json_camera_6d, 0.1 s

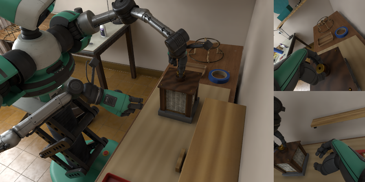R -4 34 752, 56 9 82, 76 34 -55, 20, tips 15 30 124, 24 64 125, 7 64 125, -10 40 66, -22 39 59. L 188 -81 873, 10 77 63, -20 63 -75, 25, tips 15 -27 124, 24 -66 125, 7 -68 125, -10 -40 63, -21 -39 57. Base. Camera 1533, -10 -77 -63
{"right": {"position": [-0.004, 0.034, 0.752], "rotation": [0.332, -0.935, -0.128, 0.758, 0.345, -0.554], "gripper": 0.020, "thumb": [0.015, 0.030, 0.124], "index": [0.024, 0.064, 0.125], "middle": [0.007, 0.064, 0.125], "ring": [-0.010, 0.040, 0.066], "little": [-0.022, 0.039, 0.059]}, "left": {"position": [0.188, -0.081, 0.873], "rotation": [0.974, 0.051, -0.222, -0.204, 0.632, -0.748], "gripper": 0.025, "thumb": [0.015, -0.027, 0.124], "index": [0.024, -0.066, 0.125], "middle": [0.007, -0.068, 0.125], "ring": [-0.010, -0.040, 0.063], "little": [-0.021, -0.039, 0.057]}, "base": [0.000, 0.000, 0.000]}

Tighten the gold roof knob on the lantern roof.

{"right": {"position": [-0.004, 0.034, 0.752], "rotation": [0.331, -0.935, -0.127, 0.758, 0.344, -0.554], "gripper": 0.020, "thumb": [0.015, 0.030, 0.124], "index": [0.024, 0.064, 0.125], "middle": [0.006, 0.064, 0.125], "ring": [-0.010, 0.040, 0.066], "little": [-0.022, 0.039, 0.060]}, "left": {"position": [0.188, -0.082, 0.874], "rotation": [0.906, 0.187, -0.380, -0.411, 0.607, -0.680], "gripper": 0.009, "thumb": [0.017, -0.045, 0.119], "index": [0.022, -0.057, 0.123], "middle": [0.006, -0.058, 0.122], "ring": [-0.010, -0.040, 0.060], "little": [-0.021, -0.040, 0.056]}, "base": [0.000, 0.000, 0.000]}
